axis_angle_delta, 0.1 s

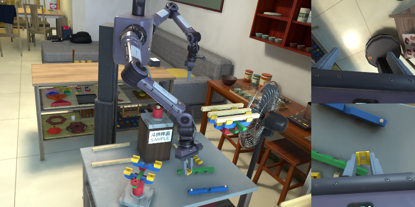R 443 -516 56, 18 -18 -97, -68 -73 0, 27. L 398 331 247, 0 0 -100, 0 -100 0, 110. Base. Camera 357 -1580 854, -8 91 -41, 99 14 10

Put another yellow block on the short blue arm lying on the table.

right position: -0.6 0.7 0.9; gripper: 0.0
left position: 0.0 0.0 0.0; rotation: -0.98 0.02 -0.20 0.1
base: 0.0 0.0 0.0
